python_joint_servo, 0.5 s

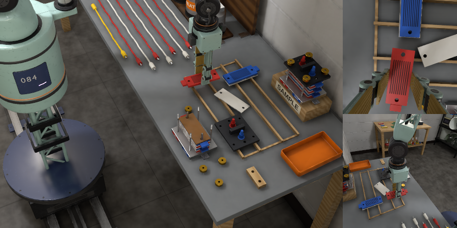R joints -62 50 116 -3 15 -19, 355 599 80, 1 -2 -100, 99 -10 1, 51. Torso joints 233. Base. Camera 1538 -120 1428, -59 29 -75, 45 89 -1
arm.servo_j([-1.081, 0.872, 2.024, -0.060, 0.255, -0.330])
arm.gripper.move(0.051)
torso.move(0.233)
base.move(0.000, 0.000, 0.000)

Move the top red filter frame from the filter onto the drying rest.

arm.servo_j([-1.076, 0.898, 2.025, 0.007, 0.220, -0.487])
arm.gripper.move(0.043)
